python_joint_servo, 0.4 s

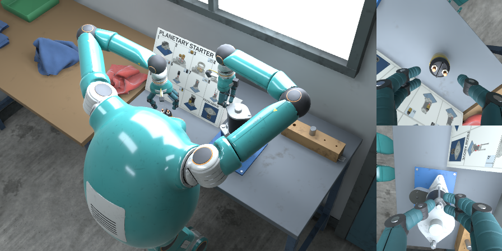R joints 110 49 -74 111 105 -89 74, 390 -49 236, 0 0 -100, 98 19 0, 13, tips 0 -16 145, 12 15 146, -12 15 146. L joints 84 78 -73 141 -92 81 -147, 308 210 121, 1 0 -100, -65 76 0, 62, tips 0 40 146, 12 -39 147, -12 -39 147. Torso joints 467. Base. Camera -500 -706 1465, 45 44 -78, 63 -77 -8
right.servo_j([1.916, 0.859, -1.296, 1.929, 1.839, -1.557, 1.299])
right.gripper.move(0.013)
right.move_thumb(0.000, -0.016, 0.145)
right.move_index(0.012, 0.015, 0.146)
right.move_middle(-0.012, 0.015, 0.146)
left.servo_j([1.471, 1.359, -1.278, 2.453, -1.613, 1.413, -2.574])
left.gripper.move(0.062)
left.move_thumb(0.000, 0.040, 0.146)
left.move_index(0.012, -0.039, 0.147)
left.move_middle(-0.012, -0.039, 0.147)
torso.move(0.467)
base.move(0.000, 0.000, 0.000)

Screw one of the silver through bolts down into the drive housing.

right.servo_j([1.849, 0.852, -1.218, 1.949, 1.805, -1.616, 0.370])
right.gripper.move(0.014)
left.servo_j([1.467, 1.357, -1.281, 2.450, -1.616, 1.411, -2.575])
left.gripper.move(0.063)
left.move_middle(-0.012, -0.040, 0.147)
